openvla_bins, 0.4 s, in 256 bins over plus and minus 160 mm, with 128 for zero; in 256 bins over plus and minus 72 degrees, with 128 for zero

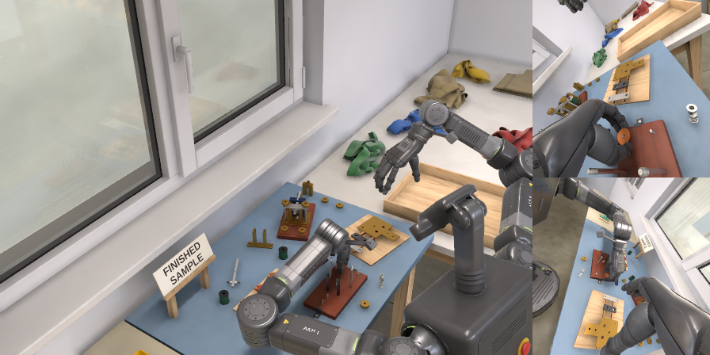R 388 19 1682, 4 84 54, -89 27 -35, 96, tips 15 -12 123, 21 106 124, 4 106 125, -13 107 122, -28 104 102. L 217 253 1683, 5 82 57, -26 56 -79, 24, tips 15 -26 124, 24 -64 125, 6 -65 126, -10 -43 56, -22 -42 51. Base. Camera 1167, -4 -84 -54

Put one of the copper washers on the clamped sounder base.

128 128 128 128 128 128 255 128 128 128 128 128 128 128 128 128 128 128 128 128 128 128 128 128 128 128 128 128 101 128 135 128 128 121 128 128 121 128 128 130 130 127 128 129 128 128 128
